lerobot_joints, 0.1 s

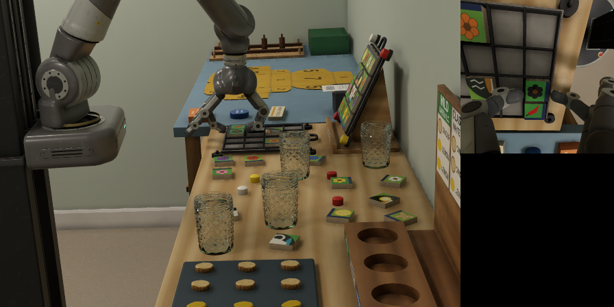R joints 19 25 49 123 -39 53 -144, 445 175 25, -4 0 -100, -100 7 4, 48, tips 0 -36 158, 30 119 162, 0 34 161, -30 118 163. Torso joints 687. Base. Camera 408 -1765 563, 1 96 -30, 100 -3 -6
{"j1.pos": 19.1, "j2.pos": 24.8, "j3.pos": 49.1, "j4.pos": 123.2, "j5.pos": -38.7, "j6.pos": 52.5, "j7.pos": -143.8, "grip.pos": 31, "thumb_x.pos": 0.0, "thumb_y.pos": -36.3, "thumb_z.pos": 157.8, "index_x.pos": 30.3, "index_y.pos": 118.6, "index_z.pos": 162.3, "middle_x.pos": 0.0, "middle_y.pos": 34.5, "middle_z.pos": 160.6, "ring_x.pos": -30.3, "ring_y.pos": 117.6, "ring_z.pos": 163.2, "t1.pos": 686.8, "forward.pos": 0.0, "left.pos": 0.0, "turn_left.pos": 0.0}

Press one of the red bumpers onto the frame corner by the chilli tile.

{"j1.pos": 19.1, "j2.pos": 24.8, "j3.pos": 49.1, "j4.pos": 123.2, "j5.pos": -38.7, "j6.pos": 52.5, "j7.pos": -143.8, "grip.pos": 32, "thumb_x.pos": 0.0, "thumb_y.pos": -36.7, "thumb_z.pos": 157.9, "index_x.pos": 30.3, "index_y.pos": 124.6, "index_z.pos": 157.3, "middle_x.pos": 0.0, "middle_y.pos": 34.6, "middle_z.pos": 160.5, "ring_x.pos": -30.3, "ring_y.pos": 124.6, "ring_z.pos": 157.2, "t1.pos": 686.8, "forward.pos": 0.2, "left.pos": 0.0, "turn_left.pos": 0.0}
